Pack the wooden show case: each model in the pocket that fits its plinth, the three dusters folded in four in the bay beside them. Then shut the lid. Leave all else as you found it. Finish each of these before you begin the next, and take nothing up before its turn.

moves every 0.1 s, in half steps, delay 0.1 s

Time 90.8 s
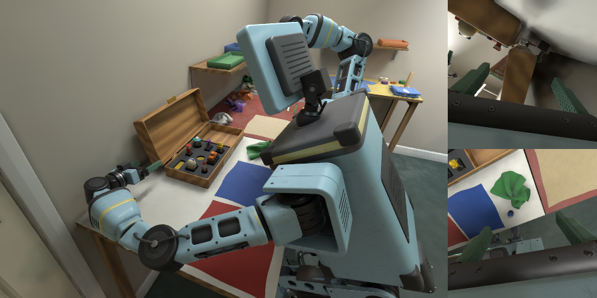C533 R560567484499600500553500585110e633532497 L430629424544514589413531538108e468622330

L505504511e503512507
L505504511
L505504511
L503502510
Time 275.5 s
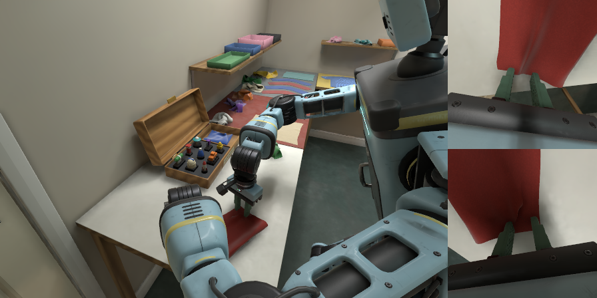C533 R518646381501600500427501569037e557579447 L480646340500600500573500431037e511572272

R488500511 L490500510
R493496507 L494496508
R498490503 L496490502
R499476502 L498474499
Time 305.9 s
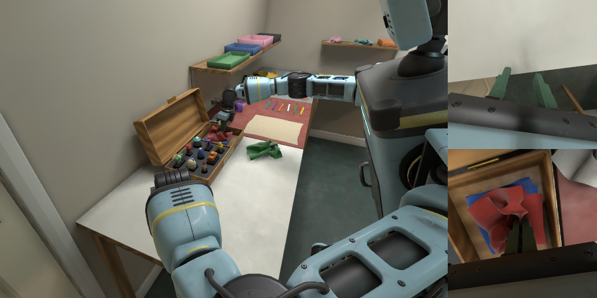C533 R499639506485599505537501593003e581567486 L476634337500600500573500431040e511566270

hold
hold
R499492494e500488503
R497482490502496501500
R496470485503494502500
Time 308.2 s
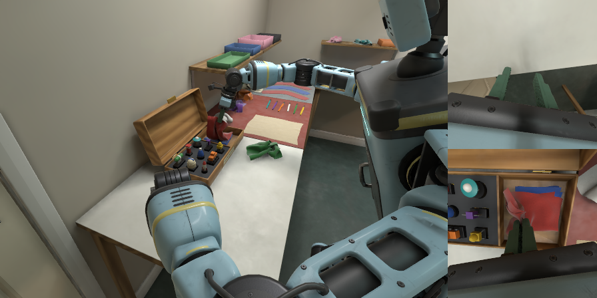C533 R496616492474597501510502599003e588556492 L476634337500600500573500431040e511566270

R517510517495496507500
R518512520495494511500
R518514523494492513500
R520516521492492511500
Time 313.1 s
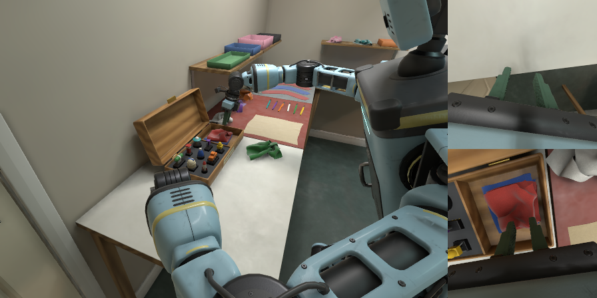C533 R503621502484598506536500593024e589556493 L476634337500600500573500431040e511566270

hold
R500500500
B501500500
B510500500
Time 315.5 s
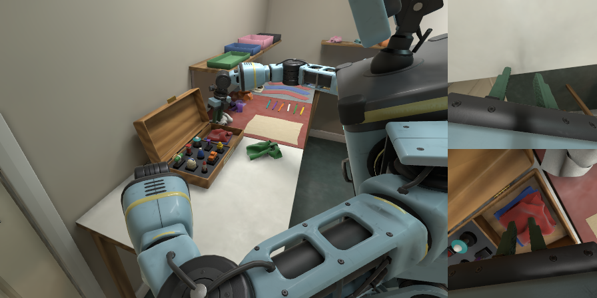C533 R492622505488599506572504569021e575557496 L464634342500600499573500431040e499566275

R499506494497534498496e490496493
R501506496497534498500
R500504497496534499500
R501506496494536498500
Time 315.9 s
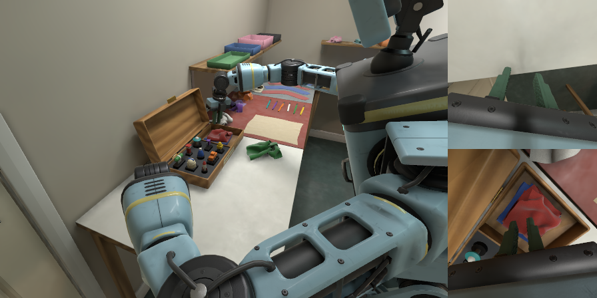C533 R492624504491599506587505548016e573557495 L464633342500600500573500431040e499566275

R499506494494536498500
R499508494496534499500
R499506494496534499496
R498506496494534498500
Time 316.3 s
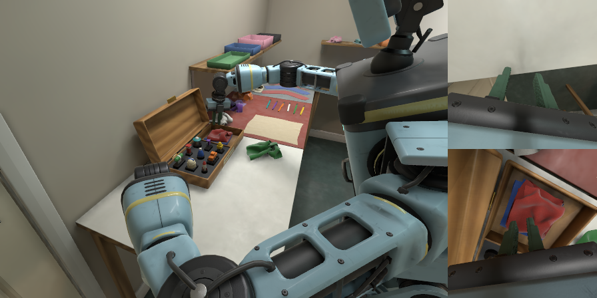C533 R492625502493600504597506523016e572558494 L464634342500600500573500431040e499566275

R498506496494534498500
R501510496497534498500
R499512494497536498500e490500493
R497518493496536495500
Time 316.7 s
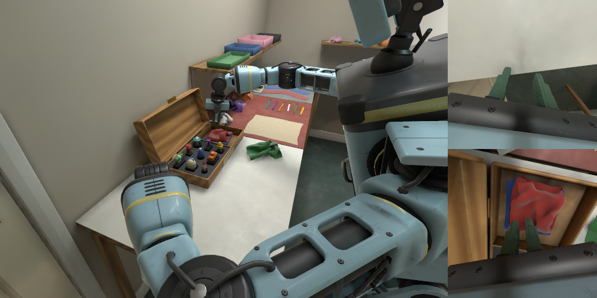C533 R492627501495600502600505498012e570559492 L464634342500600500573500431040e499566275

R496522492496534495500
R499526492497530493500
R499524494496528495500
R498520496498524496500
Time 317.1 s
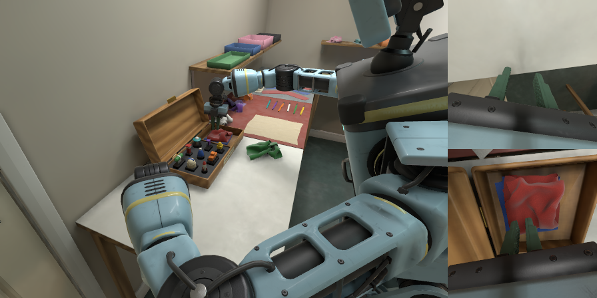C533 R491632500500600500596500473012e566562489 L464634342500600499573500431040e499566275

R498516496500518497500
R500508497
R500502500500504500500
hold
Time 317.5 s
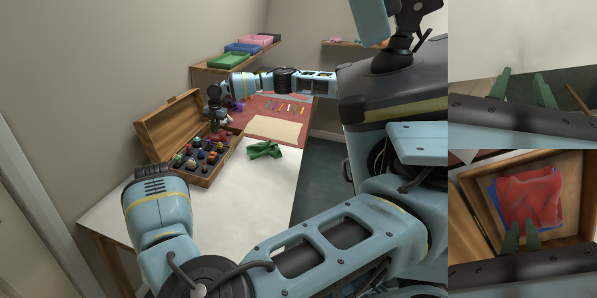C533 R491634499501600500593499463012e565563488 L464634342500600500573500431040e499566275

hold
R498518499500498500500
R498534499
R498528499498498499500
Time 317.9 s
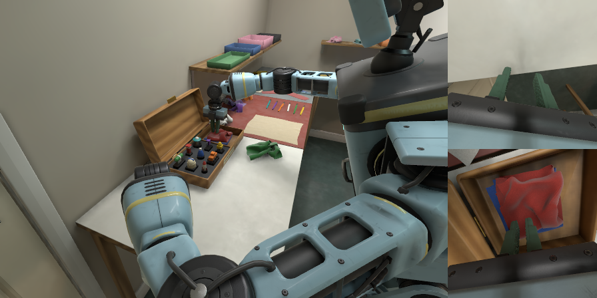C533 R491637499501600500593499463012e564565486 L464633342500600500573500431040e499566275

hold
hold
hold
hold
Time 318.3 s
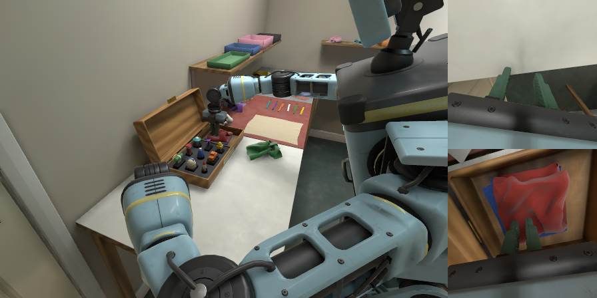C533 R490639499502600499593498463012e564566486 L464633342500600500573500431040e499566275

R502506501
R502510501502502501500
R502512501
R499512502
R499512502
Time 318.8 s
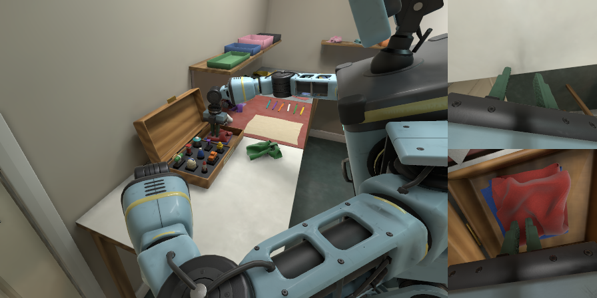C533 R491641499501600500593499462012e564567486 L464634342500600500573500431040e499566275

R498510499
R500510500
R500508500
R500506500
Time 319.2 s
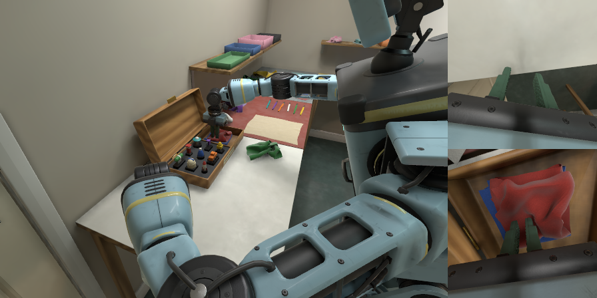C533 R491643499501600499593499463012e563568485 L464634342500600500573500431040e499566275

R500504500
hold
hold
hold
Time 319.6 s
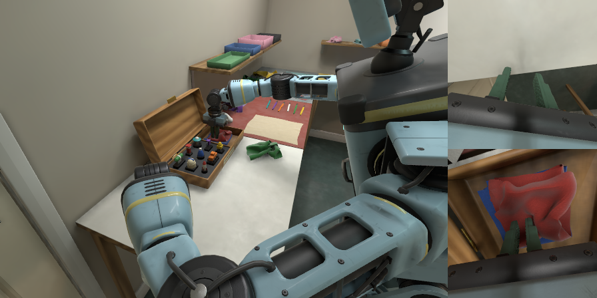C533 R490644499501600499593499463012e563568485 L464634342500600500573500431040e499566275

R503502500500500497500
R507502497499500494506
R508502496499500494500
R511500495498500496511
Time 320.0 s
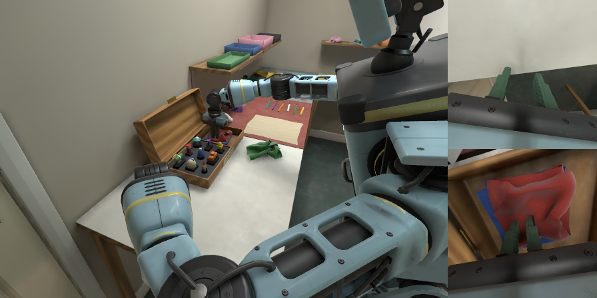C533 R491644499504600499593496463018e563569484 L464634342500600500573500431040e499566275

R513500495498500496500
R513500495500500497512
R513500495
R513500495498500499512
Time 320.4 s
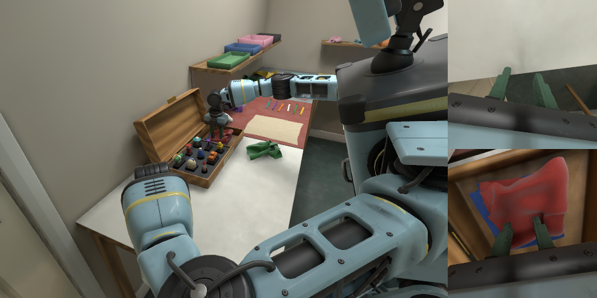C533 R494643498506600499593494463041e565568486 L464634342500600500573500431040e499566275

R513500495e512490514
R513500495500500500513
R513500495
R513500495500500500512
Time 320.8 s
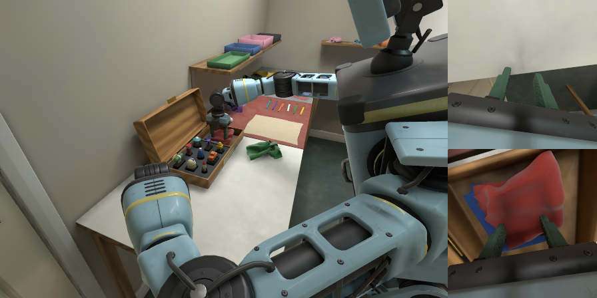C533 R497643497506600498593494463065e568566490 L464634342500600500573500431040e499566275

R512500494
R510500497498500499509
R504500498
R501500498
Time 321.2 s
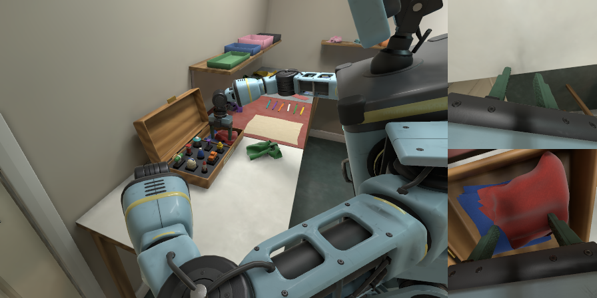C533 R499643496506600498593493463086e570566491 L464633342500600500573500431040e499566275

hold
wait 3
R500492500
R500482500
R500462500
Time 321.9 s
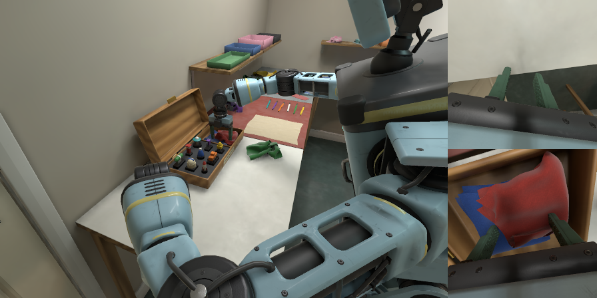C533 R499642496506600498593493463087e570565492 L464634342500600500573500431040e499566275

R500444500500498503494
R498430496501492508500
R494424491504486512486
R488428482505478513500e519460515
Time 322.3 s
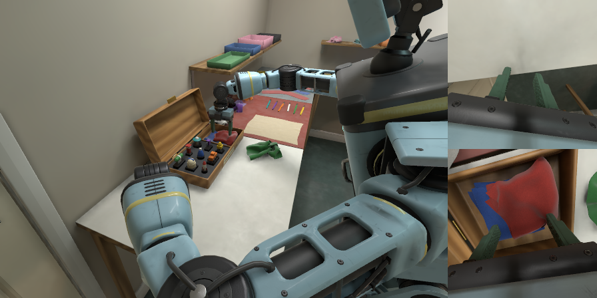C533 R499630495502600499594497466074e574559496 L464634342500600500573500431040e499566275

R486442475506476512500e513464509
R489466480504484508500
hold
hold
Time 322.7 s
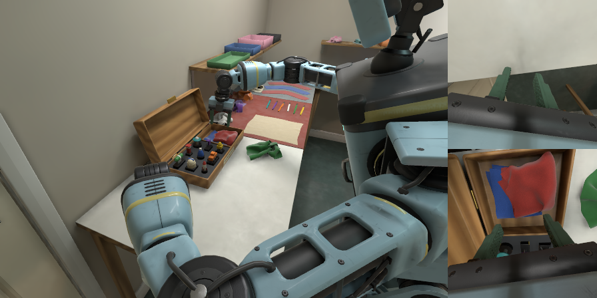C533 R496619491495600502598506479070e576554497 L464634342500600500573500431040e499566275

hold
R507500493500488500497 L509496511500494500500
R514498483498476499495 L519492525500488500500
R519498479500470497500 L526490536500482500500
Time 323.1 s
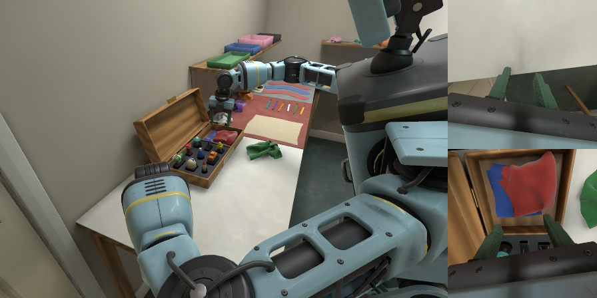C533 R497619490495600502599506485065e577554498 L465633344500600500575500434040e498566276

R522498476501466498497 L530488541500480500500
R523496474501462498500 L532488542500478500500
R524496473500462497497 L531488543500478500500
R526496474500462497500 L531488543500478500500
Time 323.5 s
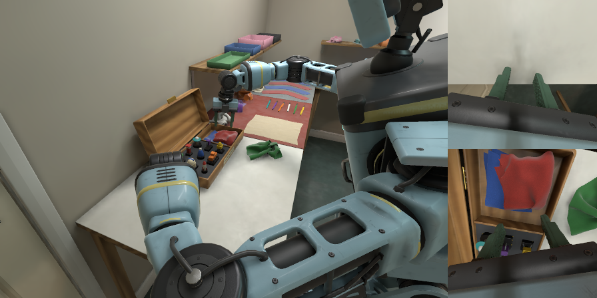C533 R502619485496600501599504511059e580554500 L472630352500600499584500446040e497567281

R524498476500462497497 L532488542500480500500
R523498474500462497500e511492505 L532488542500480500500e489496529
R524498473500464497497e511490505 L532488542501478498500
R526498474500464497500 L530488541501478498500
